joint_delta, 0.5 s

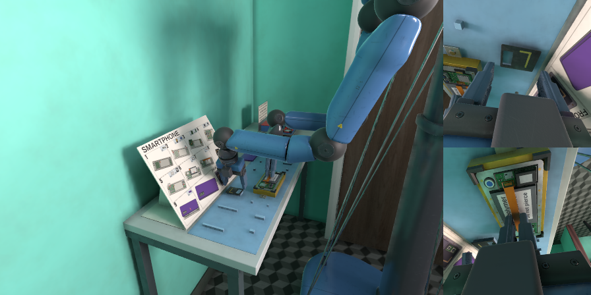R joints -25 -2 100 17 -89 120, 399 7 831, 2 33 -94, -100 6 0, 10. L joints -4 13 81 19 -94 91, 513 112 825, -2 -33 -94, 100 -7 0, 70. Torso joints 731. Base. Camera 210 917 1309, 37 -85 -36, -92 -38 -5

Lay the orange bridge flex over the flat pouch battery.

R501501487500511496497 L500501499500500500500 B500500500
